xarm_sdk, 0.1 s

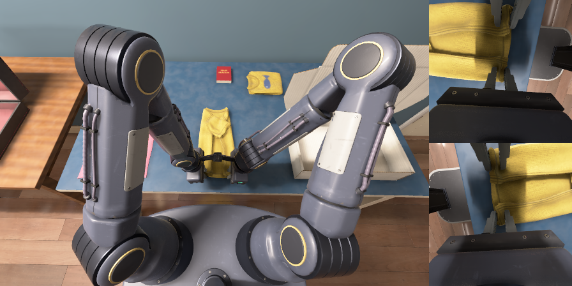R 316 -62 16, 11 22 -97, 99 -3 10, 17. L 317 41 17, 10 -22 -97, -100 1 -10, 17. Base. Head 0 60. Camera 38 0 736, 50 0 -87, 0 -100 0
right.set_servo_cartesian([315.8, -61.9, 15.6, 173.9, -12.8, 89.7])
right.set_gripper_position(134)
left.set_servo_cartesian([317.5, 41.2, 16.5, -174.2, -12.8, -91.7])
left.set_gripper_position(130)
base.move(0.0, 0.0, 0.0)
head.move(0.0, 60.2)

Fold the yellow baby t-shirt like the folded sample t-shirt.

right.set_servo_cartesian([318.5, -62.1, 14.1, 173.9, -12.7, 89.7])
right.set_gripper_position(94)
left.set_servo_cartesian([319.3, 41.0, 15.0, -174.1, -12.8, -91.7])
left.set_gripper_position(91)
base.move(-0.1, 0.0, 0.0)
